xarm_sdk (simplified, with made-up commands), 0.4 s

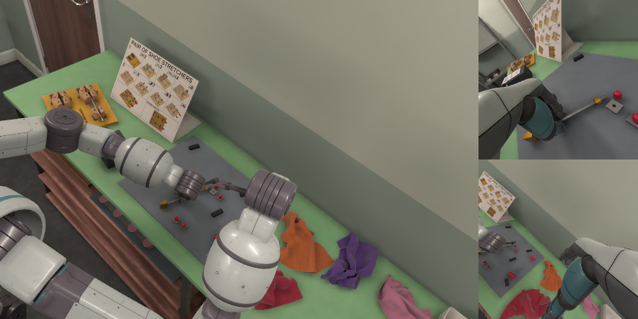R 465 -672 459, 0 0 -100, 100 0 0, 119, tips 21 -14 152, 30 130 154, 6 130 155. L 663 -302 28, 4 -3 -100, -51 -86 0, 5, tips 21 -44 153, 34 -69 155, 9 -69 154. Base. Camera -140 -788 1303, 64 22 -74, 46 -88 13
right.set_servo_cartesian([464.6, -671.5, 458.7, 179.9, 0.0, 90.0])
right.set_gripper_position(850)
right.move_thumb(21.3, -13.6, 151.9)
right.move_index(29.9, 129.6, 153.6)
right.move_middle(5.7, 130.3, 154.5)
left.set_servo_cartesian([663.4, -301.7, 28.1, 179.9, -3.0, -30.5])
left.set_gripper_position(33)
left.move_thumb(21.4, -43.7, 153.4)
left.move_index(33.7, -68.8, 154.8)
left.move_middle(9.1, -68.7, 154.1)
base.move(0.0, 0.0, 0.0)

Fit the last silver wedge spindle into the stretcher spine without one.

right.set_servo_cartesian([465.2, -672.1, 458.4, 179.9, 0.0, 90.0])
left.set_servo_cartesian([662.9, -302.6, 31.5, 179.8, -3.0, -30.5])
left.set_gripper_position(0)
left.move_thumb(23.4, -67.2, 145.4)
left.move_index(31.5, -56.6, 150.9)
left.move_middle(8.0, -60.8, 150.1)
